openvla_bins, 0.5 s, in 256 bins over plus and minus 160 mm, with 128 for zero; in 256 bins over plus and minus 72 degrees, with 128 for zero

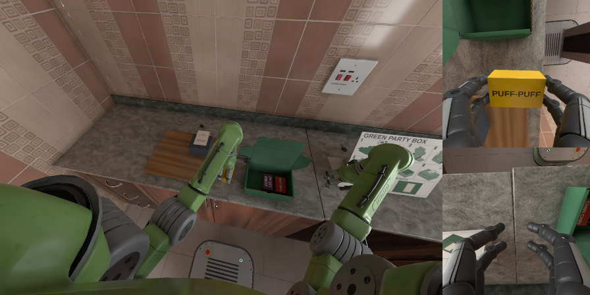R 499 157 647, 3 50 86, -98 -16 13, 35, tips 18 -26 147, 18 25 147, -18 26 146, -18 -25 146. L 28 108 693, -1 61 79, -29 75 -59, 83, tips 19 50 147, 18 -49 147, -18 -49 147, -18 50 147. Base. Head 12 52. Camera 1631, 0 -61 -79

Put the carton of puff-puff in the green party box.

129 128 128 128 128 128 72 128 128 128 128 128 128 128 128 128 128 128 128 219 136 129 128 125 124 138 128 128 128 128 128 128 128 128 128 128 128 128 128 128 128 128 128
